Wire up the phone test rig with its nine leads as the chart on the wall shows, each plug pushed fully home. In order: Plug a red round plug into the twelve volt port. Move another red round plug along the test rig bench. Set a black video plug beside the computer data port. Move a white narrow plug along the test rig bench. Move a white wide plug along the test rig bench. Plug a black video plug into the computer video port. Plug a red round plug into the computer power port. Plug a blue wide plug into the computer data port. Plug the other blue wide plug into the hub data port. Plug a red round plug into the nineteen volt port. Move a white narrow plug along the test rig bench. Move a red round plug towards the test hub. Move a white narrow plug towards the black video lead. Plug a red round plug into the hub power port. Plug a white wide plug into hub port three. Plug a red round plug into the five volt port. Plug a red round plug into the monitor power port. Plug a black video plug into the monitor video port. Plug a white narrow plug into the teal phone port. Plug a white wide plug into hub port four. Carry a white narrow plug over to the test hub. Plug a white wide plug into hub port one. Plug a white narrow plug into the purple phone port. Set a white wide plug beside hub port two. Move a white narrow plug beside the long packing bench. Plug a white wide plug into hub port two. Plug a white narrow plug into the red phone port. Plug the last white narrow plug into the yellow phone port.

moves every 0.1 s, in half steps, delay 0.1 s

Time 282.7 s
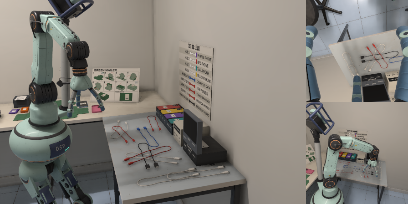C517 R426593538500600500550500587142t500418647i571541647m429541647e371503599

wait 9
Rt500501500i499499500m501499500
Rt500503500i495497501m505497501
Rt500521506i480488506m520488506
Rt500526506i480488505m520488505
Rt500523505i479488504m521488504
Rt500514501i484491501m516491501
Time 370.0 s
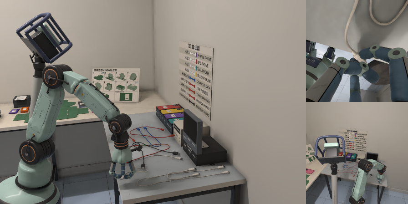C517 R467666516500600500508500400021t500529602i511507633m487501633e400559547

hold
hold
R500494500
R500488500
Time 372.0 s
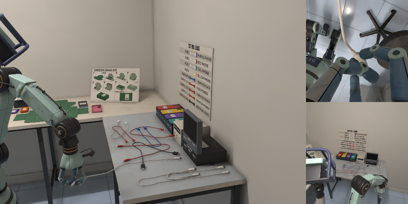C517 R415665503500600500507500400021t500529602i511507633m487501633e347559533

hold
hold
hold
hold
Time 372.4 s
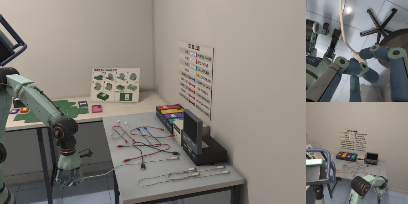C517 R415665502500600500507500400021t500529602i511507633m487501633e347559533

hold
hold
R514500498
R529502494
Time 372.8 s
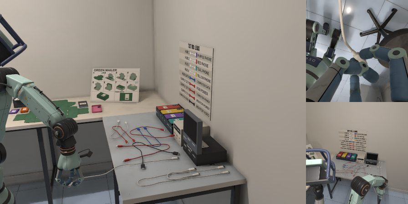C517 R416665502500600500507500400021t500528603i511507633m487501633e348559533

R549504491500502500500
R565504488500504500500
R572504485500506500500
R573506484500508500500
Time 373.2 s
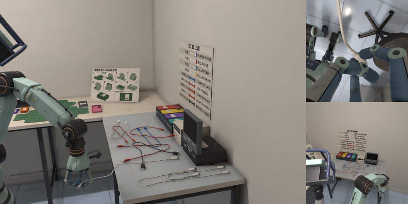C517 R429665500499600500505500400021t500529602i511507633m487501633e358564529

R572506485501508498500
R574504487500508497500
R571504487498508499500
R571504487500508500500
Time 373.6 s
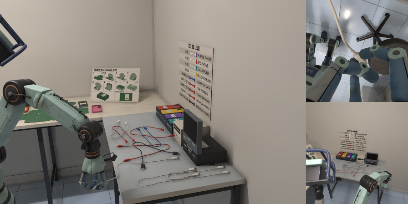C517 R444666497499600500498500400020t500528603i511507633m487501633e369572525

R572506483501510498500
R568506480500510497500
R566506473498508499500
R560506464500508500500
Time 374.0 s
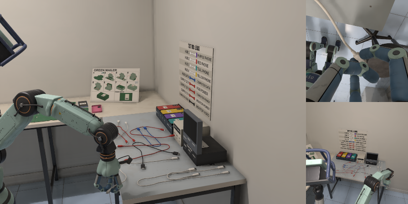C517 R460667492499600500492500400021t500529602i511507633m487501633e381584520

R541506450501508498500
R519506442500506497500
R507504449
R503502465498502499500
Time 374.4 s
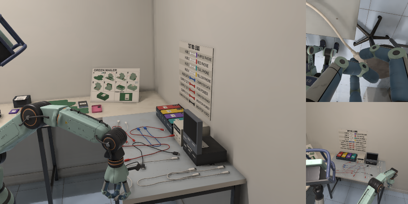C517 R466668481500600500487500401021t500529602i511507633m487501633e386593513

R500500483
hold
hold
hold
hold
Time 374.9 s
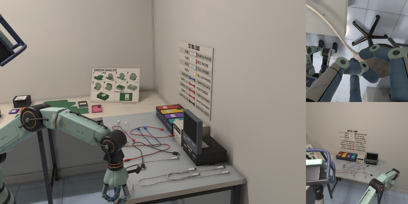C517 R466668479500600500487500401021t500529602i511507633m487501633e387593512

hold
R502500501
hold
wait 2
R500486500
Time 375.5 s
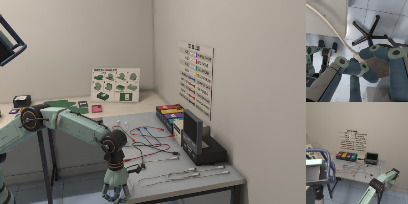C517 R466668479500600500487500401021t500529602i511507633m487501633e387593512

R503468502502498501500
R509452514502490501500
R516450526500480500500
R524462545500468500500
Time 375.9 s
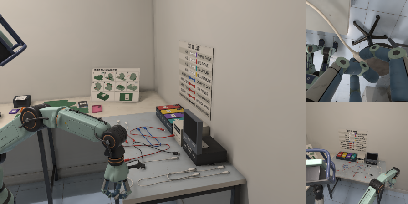C517 R467661481500600500492500400021t500529602i511507633m487501633e387594513

R531478557500458500500
R534494562500452500500
R534506559501454498500
R526526546503456500500
